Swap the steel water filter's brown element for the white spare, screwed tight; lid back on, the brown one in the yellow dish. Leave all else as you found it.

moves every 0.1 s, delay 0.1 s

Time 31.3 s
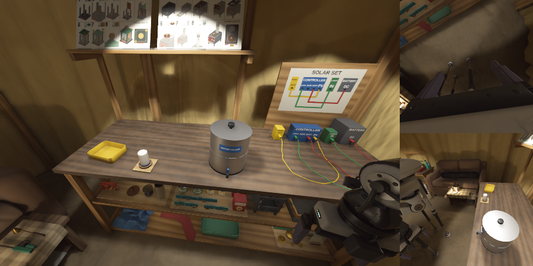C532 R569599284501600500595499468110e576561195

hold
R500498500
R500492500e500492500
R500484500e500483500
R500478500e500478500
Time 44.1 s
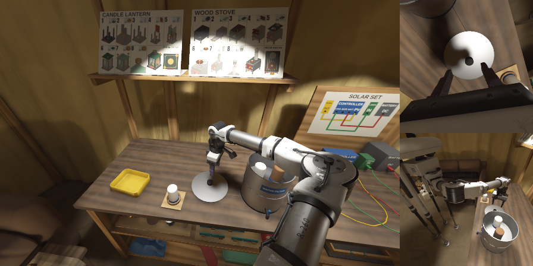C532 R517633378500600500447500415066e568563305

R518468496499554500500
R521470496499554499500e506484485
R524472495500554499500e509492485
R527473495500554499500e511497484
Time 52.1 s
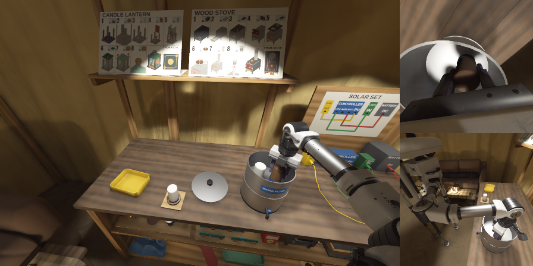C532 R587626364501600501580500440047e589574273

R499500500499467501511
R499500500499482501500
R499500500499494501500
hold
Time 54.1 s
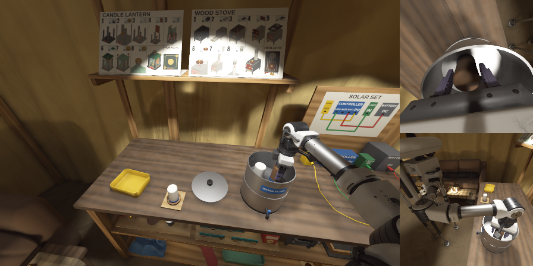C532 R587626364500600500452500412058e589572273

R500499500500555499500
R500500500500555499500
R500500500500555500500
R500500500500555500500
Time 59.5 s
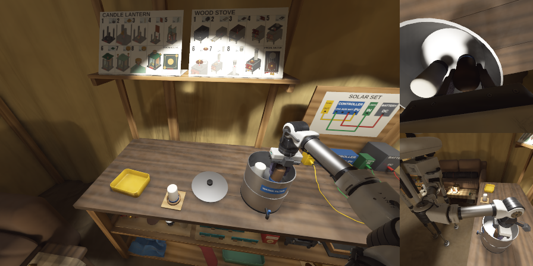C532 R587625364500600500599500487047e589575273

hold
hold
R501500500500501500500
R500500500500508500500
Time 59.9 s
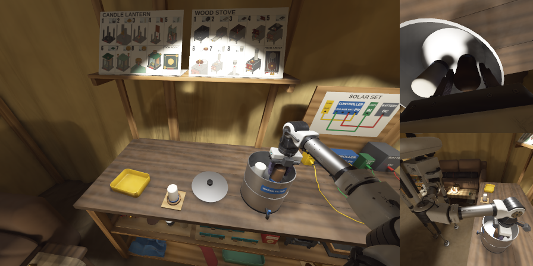C532 R587625364500600500599500487058e589575273

R500500500500518500500e500502501
R500500500500534500500
R500500500500548499500
R500499499499554499500
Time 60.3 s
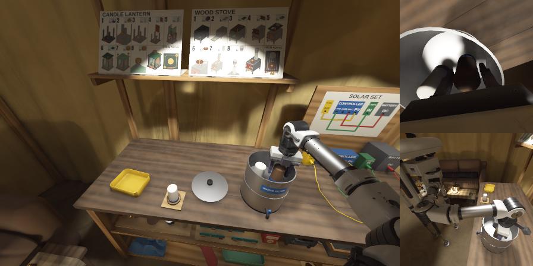C532 R587625364500600500591500459058e589575273

R500500500499554500500
R500500500500555500500
R500500500500555499500
R500500500500555499500
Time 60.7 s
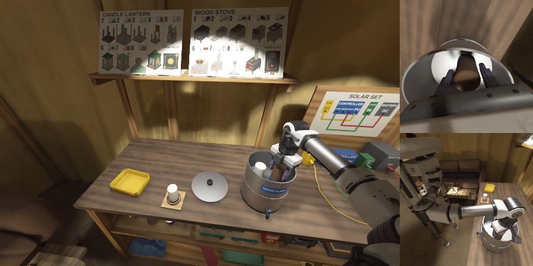C532 R587625364500600500533500405058e589573273

R500500500500555500500
R500500500500555500500e500499500
R500500500500555500500
R500500500500555499500
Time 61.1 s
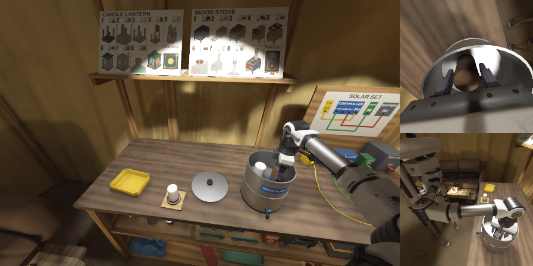C532 R587625364500600500452500412058e589571273

R500500500499555499500
R500500500499555500500
R500500500500555500500
R500500500500554499500
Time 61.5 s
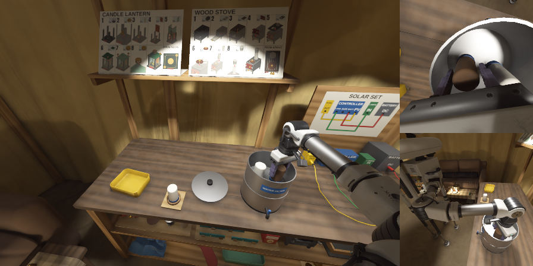C532 R587625364500600500403500476058e588569273

R500500500500554499500
R500500500500555499500
R500500500500555500500e500497500
R500500500500555500500
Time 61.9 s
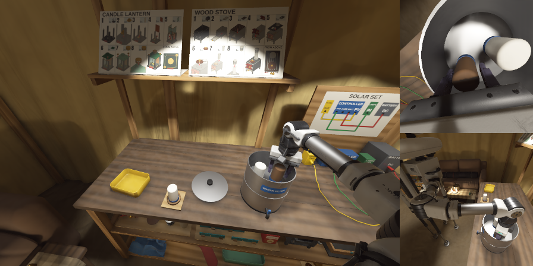C532 R587625364500600500417500555058e588567273

R500500499499553500500
R500500500499541500500
R500500500500526500500
R500500500500513500500
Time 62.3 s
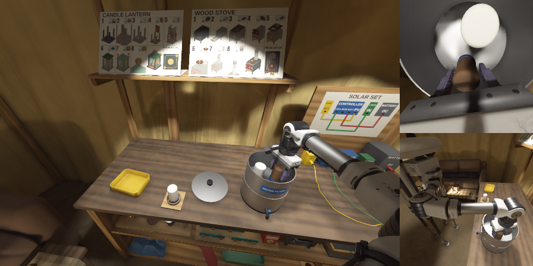C532 R587626364500600500476500597058e588565273

hold
hold
R500500500500499500460
R500500500500500500460
R500500500500500500460
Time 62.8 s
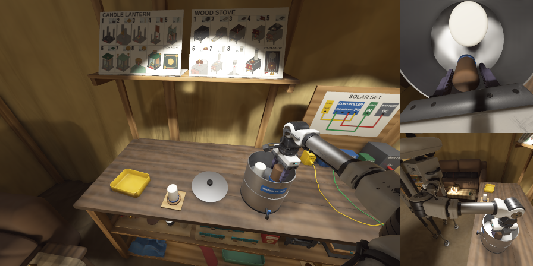C532 R587626364500600500487500599058e587565273

hold
R500500500500500500460
R500500500500500500490
R500500500500498500490
R500499500500492500490
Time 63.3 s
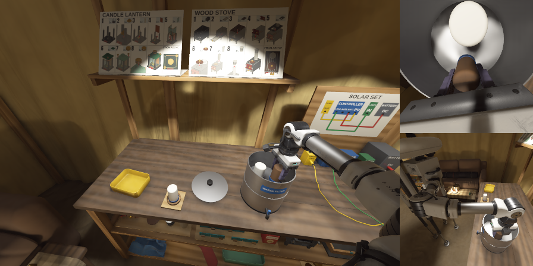C532 R587626364500600500487500599047e587565273

R500499500500482500500
R500499500500466500500
R500499500501453500500
R500499500501447500500
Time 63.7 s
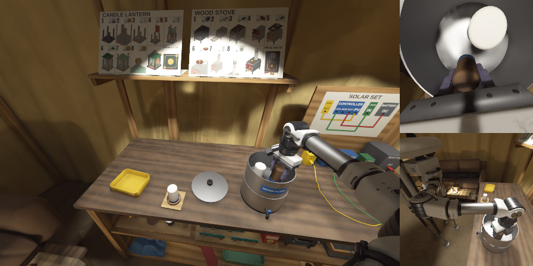C532 R587625364500600500451500587047e588566273

R500499500501445501500
R500499501501445501500
R500499501501445501500
R499499501501445501500
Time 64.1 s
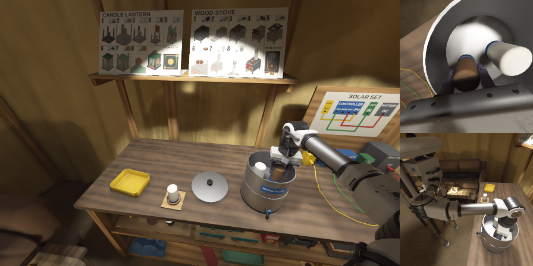C532 R587625364501600500403501524047e588568273

R499499501500445502500
R499499501500445502500
R499499501500445502500
R499499501500445502500
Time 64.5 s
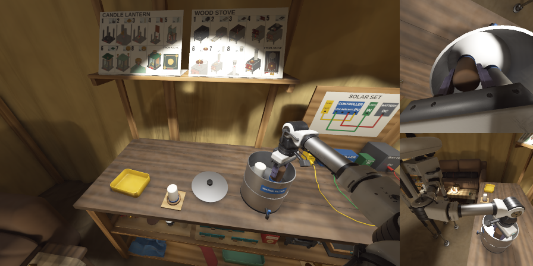C532 R587625364501600500417501444047e588570273

R499499500500445502500
R499500500500445502500
R499500500499445502500
R499500500499445502500
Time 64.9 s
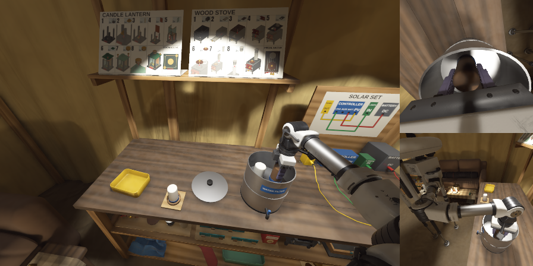C532 R587625364502600501485501401047e589572273

R499500500499445502500
R499500500499445502500e500508503
R499500500499445502500
R499500500499445501500
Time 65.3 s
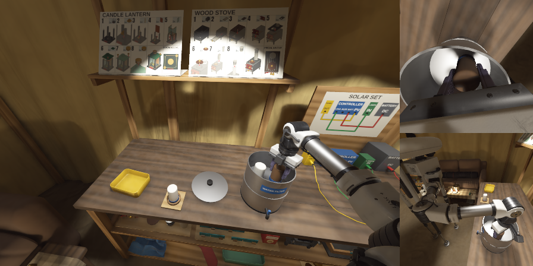C532 R587625364501600501563500422047e589574273

R499500500499447501500
R499500500499459501500
R499500500499474501500
R499500500499487501500
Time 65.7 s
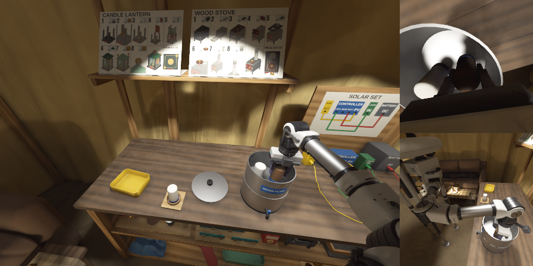C532 R587625364500600501598500480047e589575273

hold
hold
R499500500499500501511
hold
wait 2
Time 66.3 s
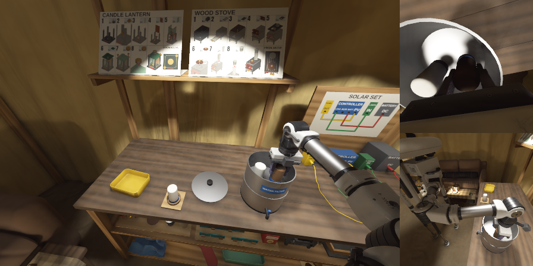C532 R587625364500600500599500487047e589575273

hold
R500500500500500500500
R501500500500501500500
R501500500500508500500
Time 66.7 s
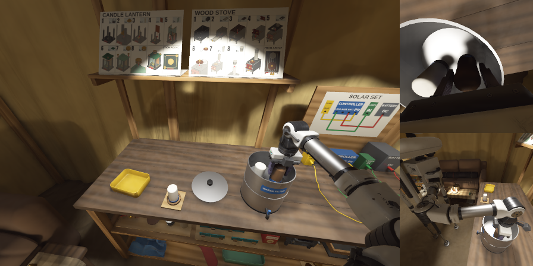C532 R587625364500600500599500487058e589575273

R500500500500518500500
R500500500500534500500
R500500500499548500500
R500500500499554499500
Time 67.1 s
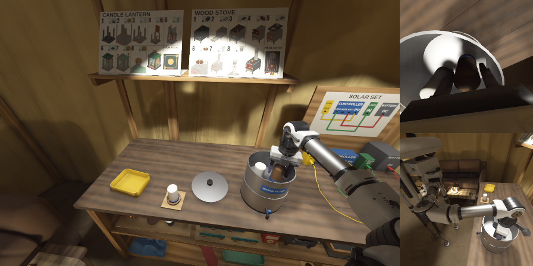C532 R587625364500600500587500451058e589575273

R500500500500555499500
R500500500500555500500
R500500499500555500500
R500500500500555499500
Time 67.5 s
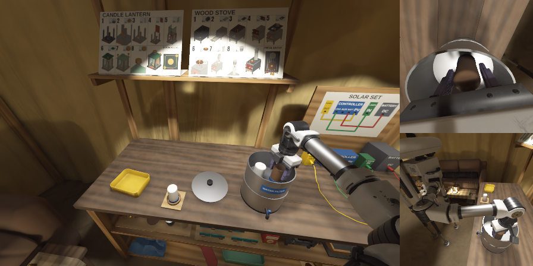C532 R587625364500600500522500403058e589573273

R500500500500555499500
R500499500500555500500e500499500
R500500500500555500500
R500500500499554500500
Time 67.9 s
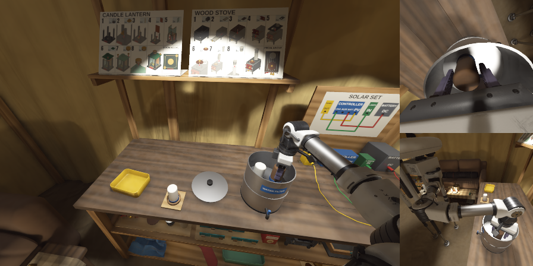C532 R587625364500600500443500418058e589572273

R500500500499554500500
R500500500500555499500
R500500500500555499500
R500500500500555499500
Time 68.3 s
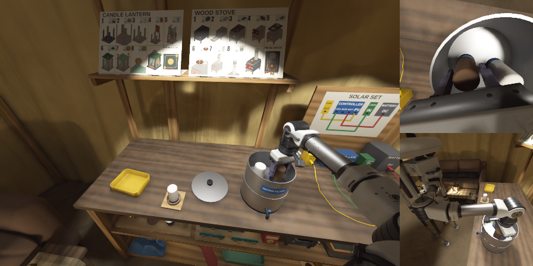C532 R587625364500600500401500486058e588570273

R500500500500555500500
R500500500500555500500
R500500499499555500500
R500500500499555499500
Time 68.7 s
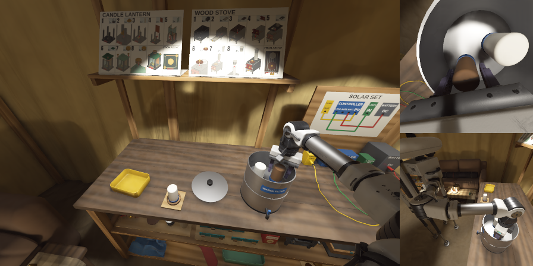C532 R587625364500600500423500564058e588568273

R500500500500552499500
R500500500500540500500e500499500
R500500500500527500500
R500500500500513500500
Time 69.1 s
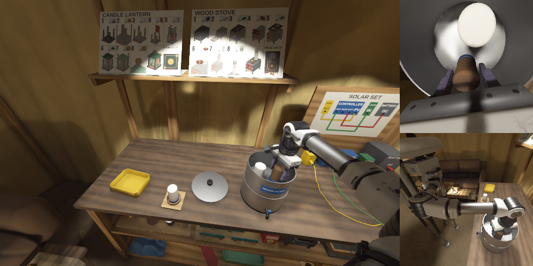C532 R587625364500600500480500598058e588565273

R500500500500504500500
hold
R500500500500500500460
R500500500500500500460
R500500500500500500460
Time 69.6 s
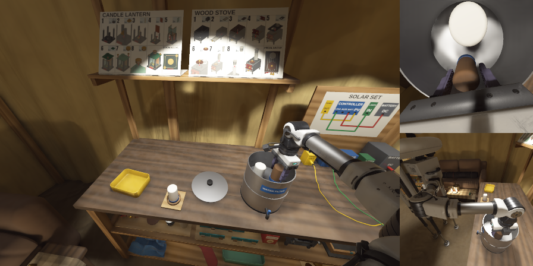C532 R587625364500600500488500599058e588565273

R500500500500499500460
R500500500500499500490
R500500500500500500490
R500499500500499500490
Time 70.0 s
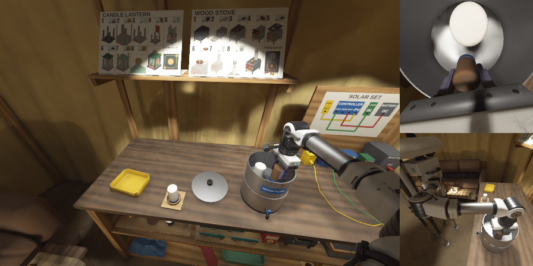C532 R587625364500600500487500599047e588565273

R500497500500492500500
R500496500500482500500
R500495500500466500500
R500495500500452500500
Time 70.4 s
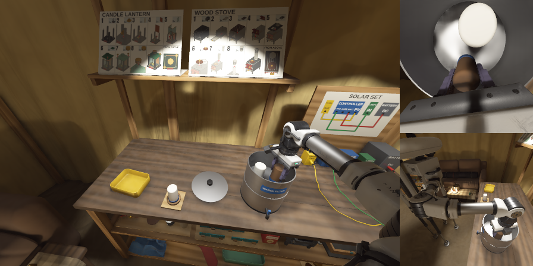C532 R587625363500600500468500595047e588565272

R500495500500447501500
R500495500500446501500
R500495501501445501500
R500495501501445501500
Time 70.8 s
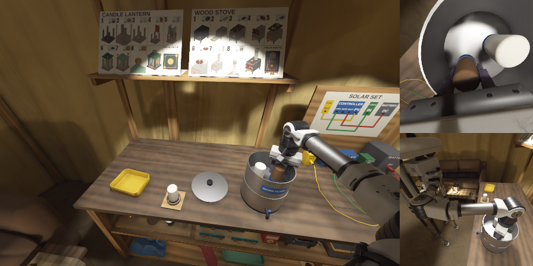C532 R587625363500600500410500543047e588568273

R500495501501445501500
R499496501501445501500
R499496501500445501500
R499496501500445502500
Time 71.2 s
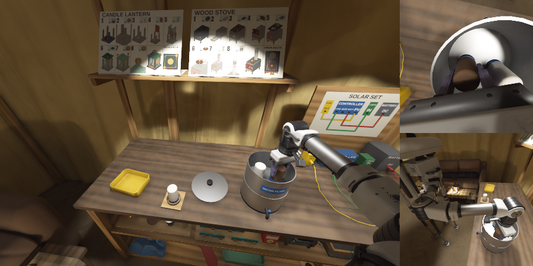C532 R587625363501600500407501463047e588570273

R499496501500445502500
R499496501500445502500
R499496500500445502500
R499496500500445502500
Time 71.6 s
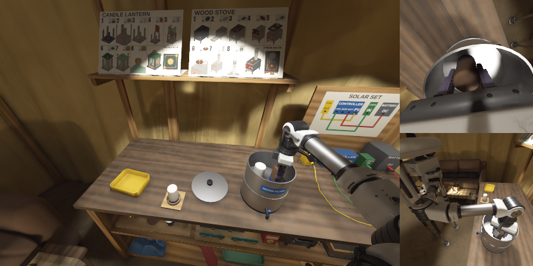C532 R587625364501600500465501406047e589571273

R499496500499445502500
R499496500499445502500
R499496500499445501500
R499496500500445501500
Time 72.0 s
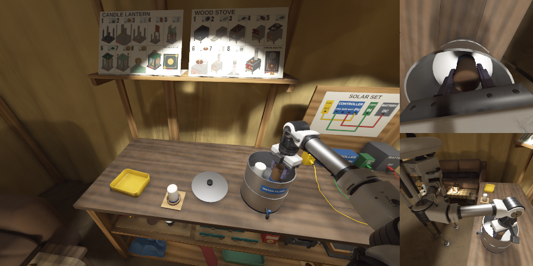C532 R587625364501600501546500411047e589573273

R499496500500445501500
R499496500499447501500
R499496500499459501500
R499497500500473501500
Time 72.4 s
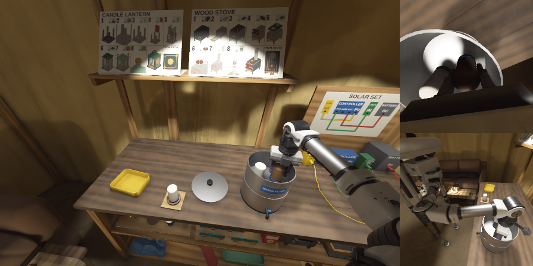C532 R587624364500600500595500470047e589574273

R500501500500487500500
R500501500500496500500
hold
hold
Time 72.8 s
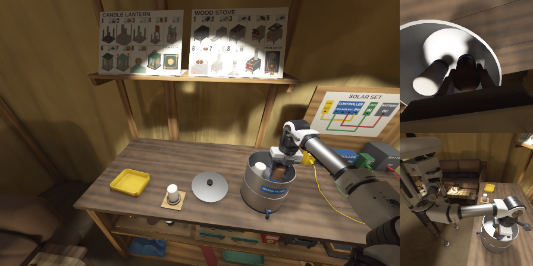C532 R587624364500600500599500487047e589574273

R500490500e500500500
R500478500500501500500e499494501
R500467500500505500500e497483503
R500459500500510500500e496479503
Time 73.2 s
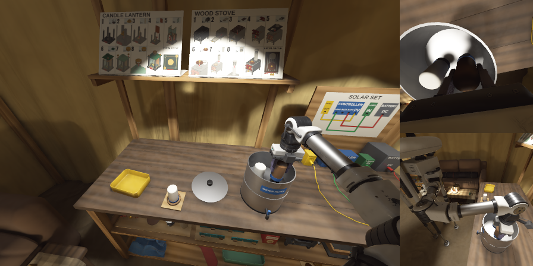C532 R587618364500600500599500486047e589574274

R499452500500514500500e494475505
R494451500499514500500
R478462501499504500500
R462476504500492500500
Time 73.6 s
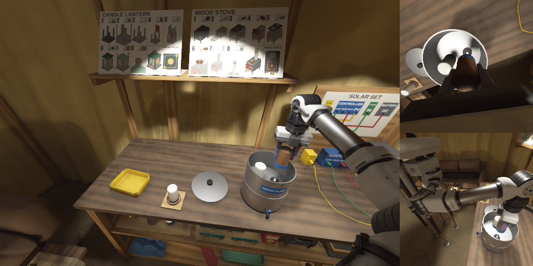C532 R584598364500600500595500468047e586563275

R452489505500486500500
R449496504500485500500
R448499504500484500500
R448499504500485501500
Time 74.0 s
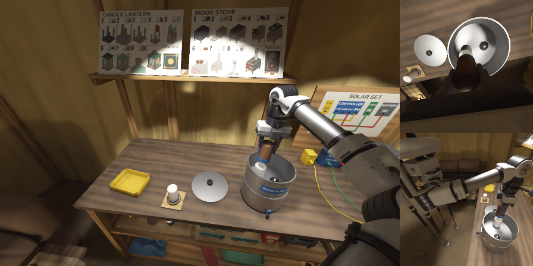C532 R563594366501600500599499488047e583559279

R447501504500487501500
R448504504500490500500
R449508504500493500500
R449511504500495501500
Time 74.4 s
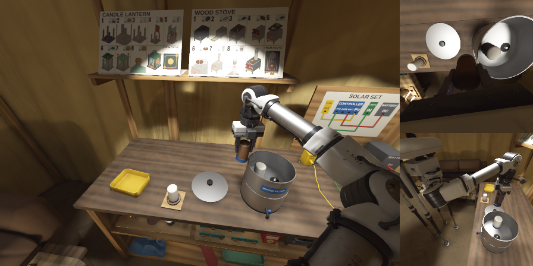C532 R540595367501600500600499506047e580559287

R450513504500496501500
R450513504500496500500
R450514504500496500500
R450514504500496500500
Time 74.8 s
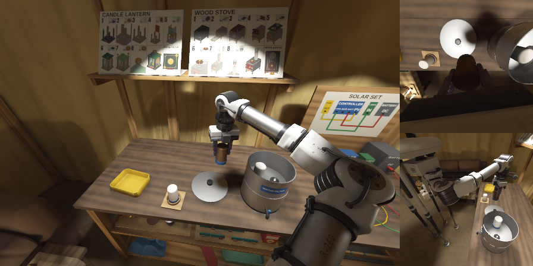C532 R518601369500600500599500512047e573560297

R450514504501496500500
R450514504500496500500
R449514504500496501500
R449514504500496501500
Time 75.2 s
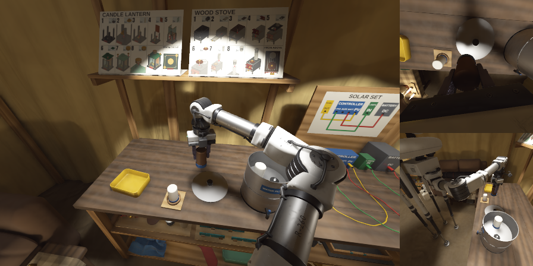C532 R496608371500600500598500518047e564562309

R450514504500496500500
R450514504501496500500
R450514504501496500500
R450514504500496500500
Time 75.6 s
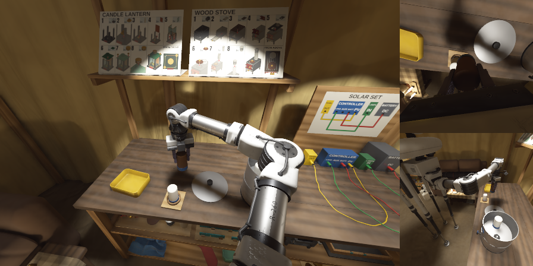C532 R474614373500600500597500524047e550564320

R450515503500496500500
R450514503500496500500
R450514504500496500500
R450514504501496501500
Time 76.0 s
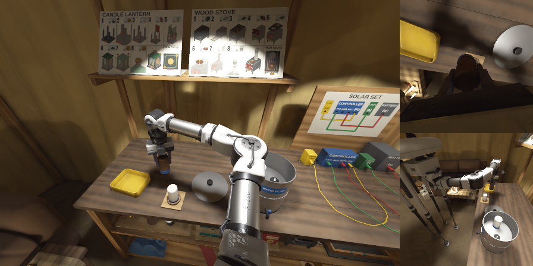C532 R452620374501600499595500530047e533567329

R450515504501496501500
R450514504500496500500
R450514504500496500500
R450514504501496500500
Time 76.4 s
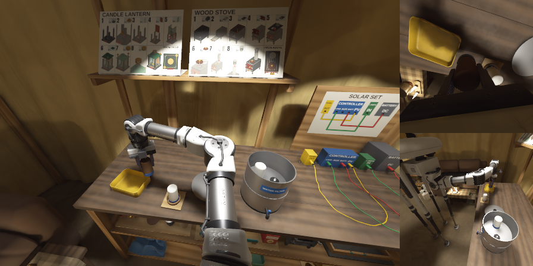C532 R430627376500600499593500536047e513571334

R451514504501496500500
R454513503501496500500
R466510503
R480506502500499501500
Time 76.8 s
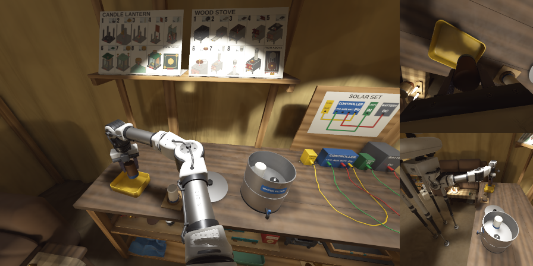C532 R409633377501600500591500541047e490575334

R490502501500499501500
R494500501
R497500501
hold
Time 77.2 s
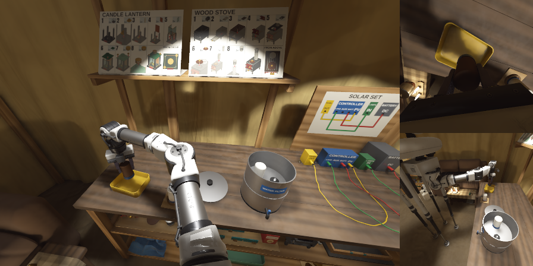C532 R405634378500600500591500542047e483577333

R499500500
hold
hold
hold
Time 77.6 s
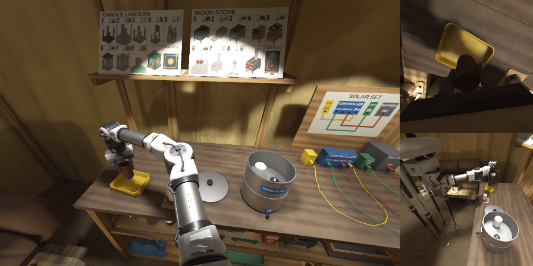C532 R404634378500600500591500542047e483577332

R498510502
R495522504
R493534505
R493539506
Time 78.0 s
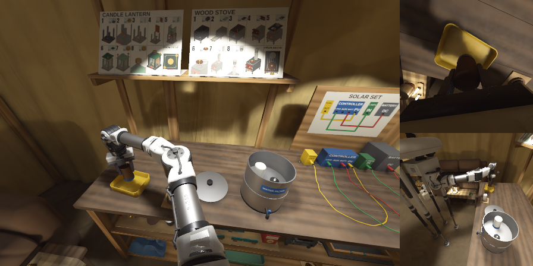C532 R403641379500600500591500542047e481580332

R496532503
R499521501
R500514500
R500511499500500500521
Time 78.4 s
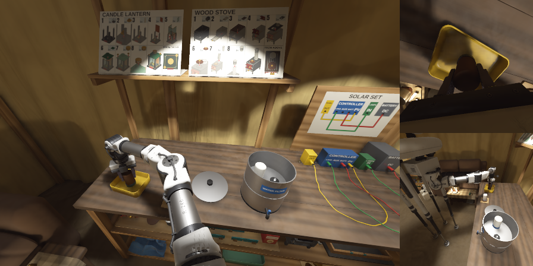C532 R401654381500600500591500542047e477587331

R500506500
hold
hold
hold
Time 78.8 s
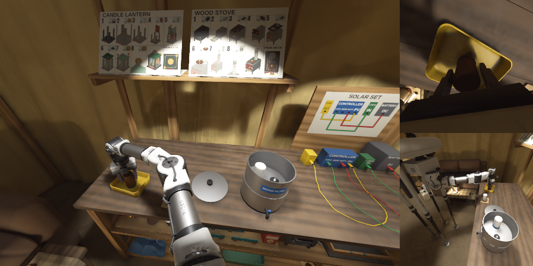C532 R401656381500600500591500542067e477588331

hold
hold
hold
R500487500500500500512
R502473500
